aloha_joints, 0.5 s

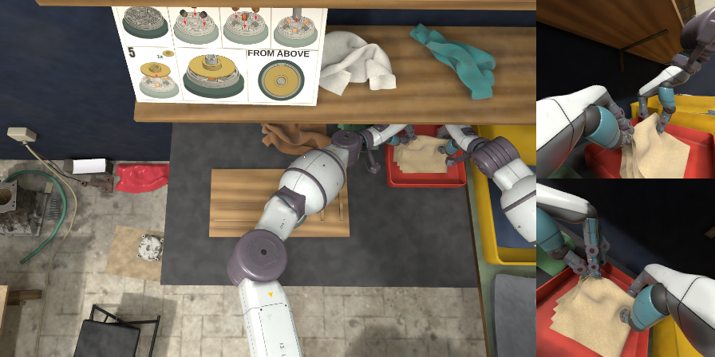R joints 103 25 -88 65 61 -51 37, 967 -84 64, -2 0 -100, 98 20 -2, 0, tips 21 51 151, 30 70 154, 6 72 153. L joints 103 29 -105 59 24 21 92, 972 28 88, 17 -69 -70, -79 33 -51, 0, tips 18 -47 154, 32 -58 153, 6 -63 154. Torso joints 451. Base. Camera 458 383 1209, 25 5 -97, 19 -98 0
[1.805, 0.505, -1.830, 1.028, 0.411, 0.365, 1.603, 0.00, 0.018, -0.047, 0.154, 0.032, -0.058, 0.153, 0.006, -0.063, 0.154, 1.804, 0.438, -1.542, 1.130, 1.056, -0.896, 0.653, 0.00, 0.021, 0.051, 0.151, 0.030, 0.070, 0.154, 0.006, 0.072, 0.153, 0.451, 0.000, 0.000, 0.000]

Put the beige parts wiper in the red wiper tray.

[1.819, 0.407, -1.921, 0.849, 0.427, 0.389, 1.742, 0.00, 0.024, -0.073, 0.145, 0.029, -0.047, 0.149, 0.006, -0.057, 0.151, 1.786, 0.346, -1.521, 0.944, 1.120, -0.873, 0.531, 0.00, 0.023, 0.065, 0.146, 0.029, 0.059, 0.149, 0.006, 0.068, 0.151, 0.452, 0.000, 0.000, 0.000]
